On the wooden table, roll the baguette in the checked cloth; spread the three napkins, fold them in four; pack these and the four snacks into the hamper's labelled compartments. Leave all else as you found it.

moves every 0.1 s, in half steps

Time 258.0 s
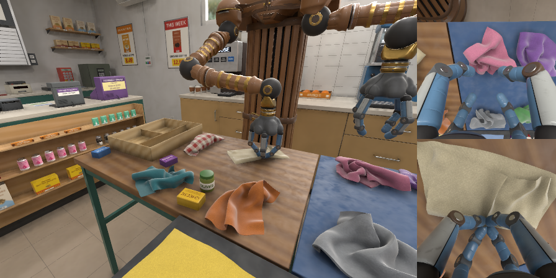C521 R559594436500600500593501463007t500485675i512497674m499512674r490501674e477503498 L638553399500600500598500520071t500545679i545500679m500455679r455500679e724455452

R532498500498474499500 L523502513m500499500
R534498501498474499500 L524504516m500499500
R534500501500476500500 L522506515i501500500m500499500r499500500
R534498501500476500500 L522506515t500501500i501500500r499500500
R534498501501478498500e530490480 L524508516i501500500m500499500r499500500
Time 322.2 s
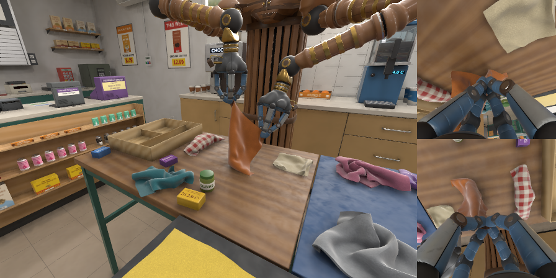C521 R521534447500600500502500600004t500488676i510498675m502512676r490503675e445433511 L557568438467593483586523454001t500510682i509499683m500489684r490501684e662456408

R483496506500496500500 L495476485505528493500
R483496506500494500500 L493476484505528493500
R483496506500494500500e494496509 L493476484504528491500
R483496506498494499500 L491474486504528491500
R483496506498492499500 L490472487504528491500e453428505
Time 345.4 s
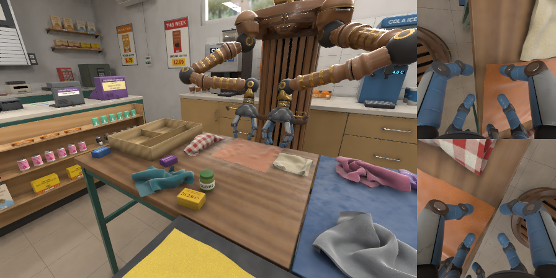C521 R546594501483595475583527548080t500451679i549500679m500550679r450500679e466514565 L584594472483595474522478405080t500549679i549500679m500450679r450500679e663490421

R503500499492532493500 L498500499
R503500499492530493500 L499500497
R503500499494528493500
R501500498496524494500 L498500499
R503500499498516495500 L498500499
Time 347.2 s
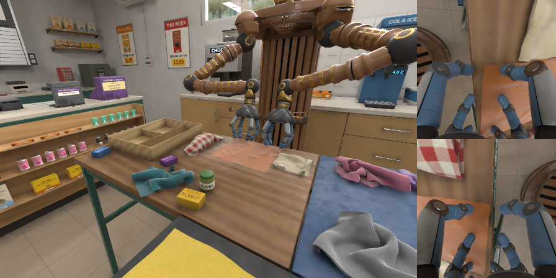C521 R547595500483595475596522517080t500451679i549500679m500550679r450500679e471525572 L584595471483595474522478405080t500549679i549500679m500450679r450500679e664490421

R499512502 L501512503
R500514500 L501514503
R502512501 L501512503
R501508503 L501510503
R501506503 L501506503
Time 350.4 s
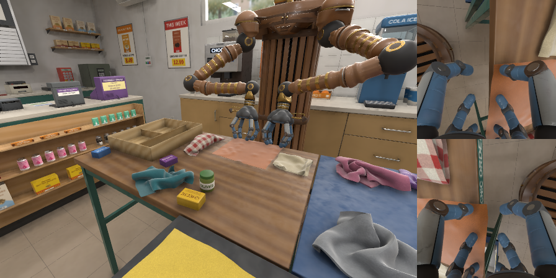C521 R549598506483595474596522517080t500450679i549500679m500550679r456503678e470526576 L587598481482595474522478405080t500550679i550500679m500450679r453496678e661498423

R498488495r500499500e503502499 L497486492r502500500
R495490491500502500500r495498501e504502501 L493490486501502498500r497504501
R492494488500504500500r494497501 L489496480r496504501
R493498486 L487498478500502500500
R493500486500502500500 L487500478500504500500r498501500
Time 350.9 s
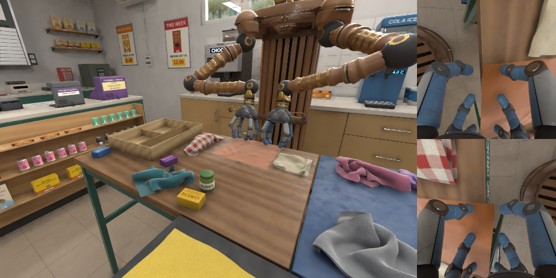C521 R547596503483595474596522515080t500450679i549500679m500550679r451500679e471526575 L584596476483595474520478405080t500550679i550500679m500450679r451499679e661493422

R493506491 L491506484r499501500
R497512497 L496512494
R500512500 L500512500
R500510500 L500508500
L502506501
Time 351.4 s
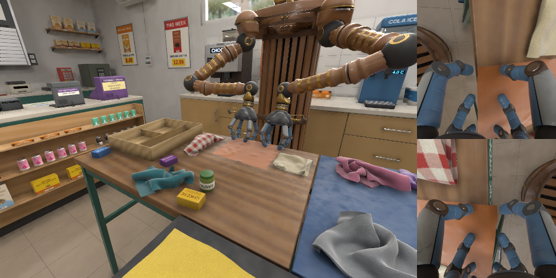C521 R546599502483595474597522515080t500450678i549500679m500550679r451499678e471526576 L583598474482595475519478404080t500550679i550500679m500450679r451500678e662493422

Rr499501501 L502506501500500500500
R500504500502502501500
hold
Rt500500501 Lr499499501
R499504502
Rr498501502 L502504501
R501504503t500499500 L503504503r499499502
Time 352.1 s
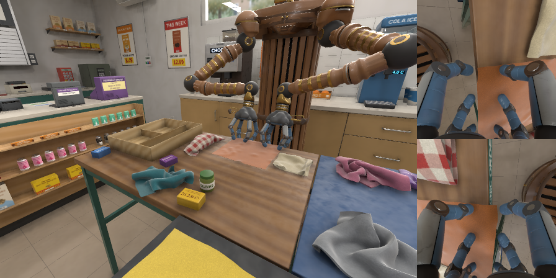C521 R546598502482595474597522514079t500451679i549500679m500550679r451500678e471527576 L583599474481595474519478404080t500550679i550500679m500450679r450501678e662493422

R502504505503498499500 L506504507501498498500r499498502
R503504508r497502502 L509504510501496498500
R505504509502496501500 L510504513
R507506509 L509504514501498496500r502496500
R509504510504496501500r499505500 L511504515501496496500
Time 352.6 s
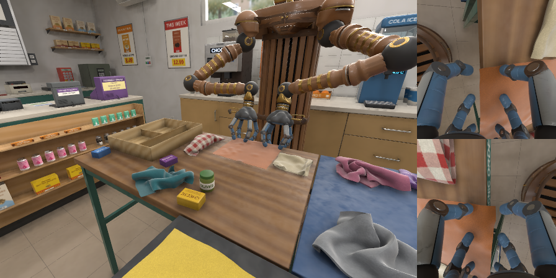C521 R547599503483595473596522516081t500450679i549500679m500550679r448496680e470526576 L585598476482595474522478405080t500550679i550500679m500450679r446503680e663495423

R508504512r501506500 L511504515r505494499
R509504510503496499500r502507500 L511504515499498497500r506494499
R507504509503496499500r504507499 L512504513r507494499
R505504509t500501500r504507499 L508504512501498496500r507495498
Rr505507499 L506504507r508495498
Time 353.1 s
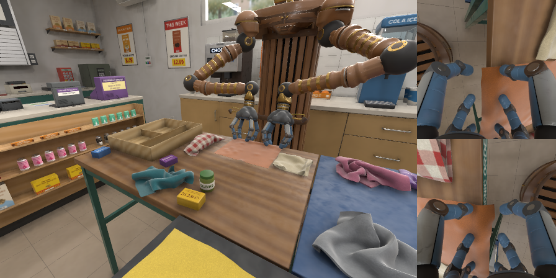C521 R548599505484595473596522518081t500449679i549500679m500550679r447500679e470526576 L586598479482595473525478406080t500550679i550500679m500450679r447500679e663498423

Rr505506499 L505504504r508495498
Rt500501500r506505499 Lr508496499
Rr506505499
Rt500502500r506505499 Lr508497499
Rt500501500i501500500r506504499 Lt500501500i501500500
R502502505502498501500t500501499 L503502503499502497500
R502500505499500502500t500499499i503500500m500502500r504503499 L505500504498502499500t500503500i503500500m500498500r505497499
R500498504496502505500t500498500 L505498504495504502500t500502500i502500500
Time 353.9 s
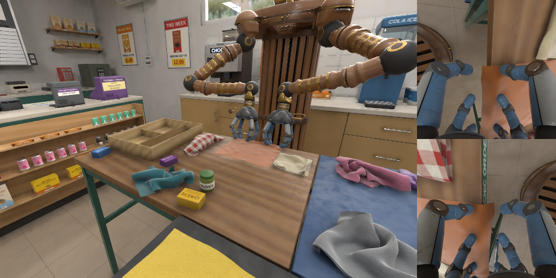C521 R548598505483595472596522518080t500451679i550500679m500550679r450503679e470526576 L587598479482595473524478406081t500550679i550500679m500450679r451499679e663498423

R502496505493504506500t500497501m500503500r501501500 L503496503490504503500t500502500i502500500m500497500r500499499
R503496503488502508500t500496500i503500500m500504500r495498500 L503496503487502506500t500503500i503500500m500496500r494502500
R503502503485502511500t500498500i502500500m500502500r495496501 L503502503484502509500t500502500m500498500r493503501
R503510503484500513500t500495500i505500500m500504500r492496501 L503510503482500512500t500504500i505500500m500496500r491503501
R503514499483500510500t500498500i502500500m500502500r496498500 L502514501482500512500t500502500i503500500m500498500r495501501
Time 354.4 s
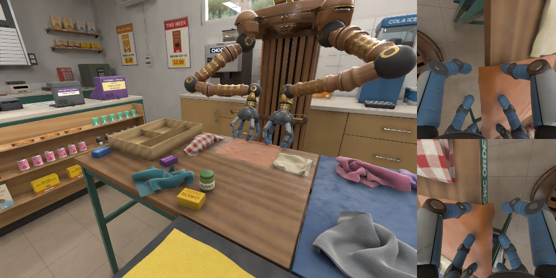C521 R548599505475589462594532513089t500446679i555500679m500554679r447501679e472528575 L587599479474589462524468409090t500555679i555500679m500446679r447500679e660502425

R498512495486500509500t500495500i505500500m500505500r494499500 L498512495486500509500t500504500i504500500m500495500r494500500
R493510491488500508500t500498500i502500500m500502500r497500500 L495510491489500506500t500502500i502500500m500497500r497500500
R489508485491500505500t500497500i503500500m500503500r496500500 L491508486491500505500t500503500i503500500m500497500r496500500
R488504482497500503500 L489504480
R489500480 L487500480497500501500
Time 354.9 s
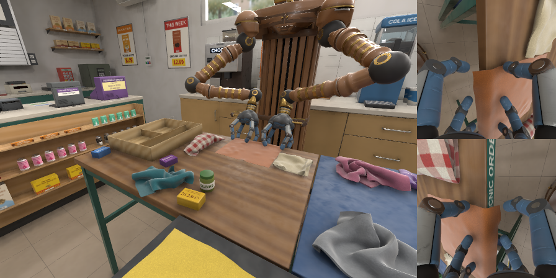C521 R546601501469583454591539510098t500441679i559500679m500559679r441500679e473528573 L585601475469583454526461412099t500559679i559500679m500441679r441500679e658505426

R491498484 L490498483
R493498491 L493498491
R495498496 L496498494
hold
hold
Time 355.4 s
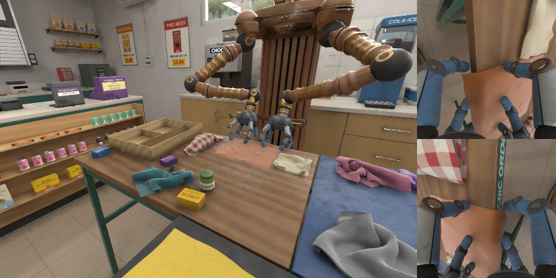C521 R544601498469583454591539510099t500440679i559500679m500559679r440500679e472527573 L583601472469583453526460412099t500560679i560500679m500441679r440500679e658504426

R502500501
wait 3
R502498505
R505498509t500499500i502500500m500502500r499500500
R510498513497500501500
R513498516t500498500i502500500m500502500r498500500
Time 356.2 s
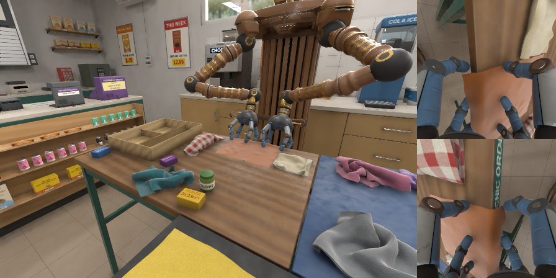C521 R545601500469583453591540509101t500440679i560500679m500560679r440500679e472528573 L583601472469583453526460412099t500560679i560500679m500441679r440500679e658504426

R513500516497500501500
R514500514497500503500t500497500i502500500m500502500r498500500
R511502509494500504500t500497500i503500500m500503500r497500500
R508504507493500506500
R505508504493500506500t500497500i504500500m500504500r496500500
